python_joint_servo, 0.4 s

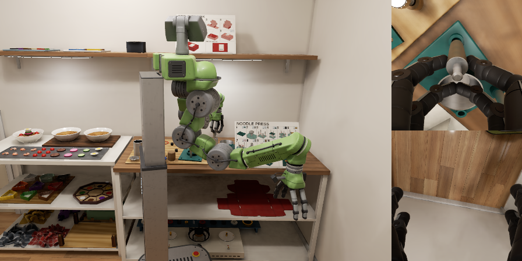R joints 37 -26 79 63 113 156 -14, 379 -422 926, 0 0 -100, 0 100 0, 126, tips 18 -74 147, 18 74 147, -18 74 147, -18 -74 147. L joints 51 20 30 65 116 153 -78, 403 587 909, 1 0 -100, 80 60 1, 17, tips 19 16 146, 18 -17 146, -18 -5 141, -18 5 142. Torso joints 716. Base. Camera -201 -1240 1522, 22 93 -30, 97 -23 1
right.servo_j([0.650, -0.452, 1.377, 1.093, 1.977, 2.718, -0.244])
right.gripper.move(0.126)
right.move_thumb(0.018, -0.074, 0.147)
right.move_index(0.018, 0.074, 0.147)
right.move_middle(-0.018, 0.074, 0.147)
right.move_ring(-0.018, -0.074, 0.147)
left.servo_j([0.883, 0.355, 0.521, 1.133, 2.028, 2.668, -1.353])
left.gripper.move(0.017)
left.move_thumb(0.019, 0.016, 0.146)
left.move_index(0.018, -0.017, 0.146)
left.move_middle(-0.018, -0.005, 0.141)
left.move_ring(-0.018, 0.005, 0.142)
torso.move(0.716)
base.move(0.000, 0.000, 0.000)

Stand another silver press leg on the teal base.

left.servo_j([0.885, 0.363, 0.453, 1.167, 2.095, 2.592, -1.290])
left.gripper.move(0.002)
left.move_thumb(0.018, -0.010, 0.132)
left.move_index(0.019, 0.020, 0.125)
left.move_middle(-0.018, 0.019, 0.126)
left.move_ring(-0.018, -0.019, 0.126)
